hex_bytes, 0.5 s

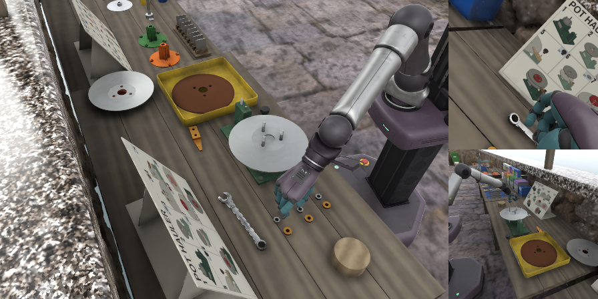R 182 799 526, -6 100 -6, -75 -9 -65, 20, tips 17 23 106, 17 72 108, 6 43 74, -10 40 66, -22 39 60. Base. Camera 1674, 1 73 68, 100 -1 0

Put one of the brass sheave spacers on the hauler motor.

7FF7DAA7B8807EE863CA0800800800800800800800800800800800800800800800800800800
